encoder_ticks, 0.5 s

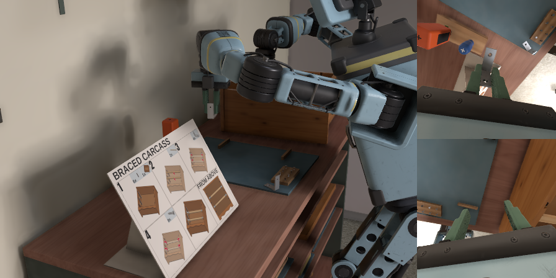R joints 143 57 -115 122 -73 84 48, 396 -263 220, 0 0 -100, 22 -97 0, 66. L joints 126 25 -92 84 -76 97 -32, 522 115 276, 0 0 -100, -100 3 0, 19. Torso joints 463. Base. Camera 205 1553 750, 21 -91 -36, -98 -21 -2
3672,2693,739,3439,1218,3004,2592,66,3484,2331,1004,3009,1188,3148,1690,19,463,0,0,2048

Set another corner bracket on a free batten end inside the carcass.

3672,2430,787,3487,1281,2881,3091,66,3483,2332,1004,3010,1188,3147,1690,0,463,0,0,2048
